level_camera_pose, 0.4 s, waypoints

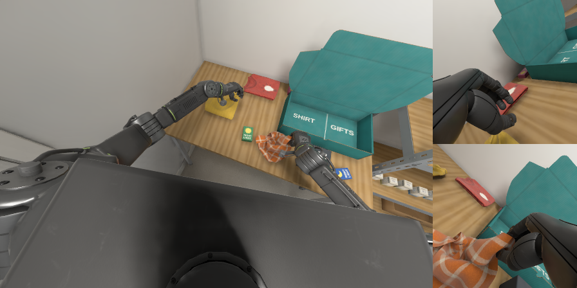R 332 587 275, 8 96 26, 29 -27 92, 0, tips 13 38 102, 17 49 105, 3 45 104, -11 43 102, -23 44 92. L 111 568 505, 44 90 6, -70 38 -61, 14, tips 11 -26 103, 19 -52 106, 3 -52 105, -11 -53 102, -23 -54 92. Base. Camera 1538, 0 91 41, 100 0 0
R583647319508596526529473592000t500500500i500500500m500500500r500500500l500500500 L528642376544590506430538439014t500500500i500500500m500500500r500500500l500500500 B500500500

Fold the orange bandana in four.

R578629325510591541522458588000t501513494i499488495m500497499r500499500 L527642369555584498433542439019t502503501i499497499m500497500r500497500l500497500 B499500499
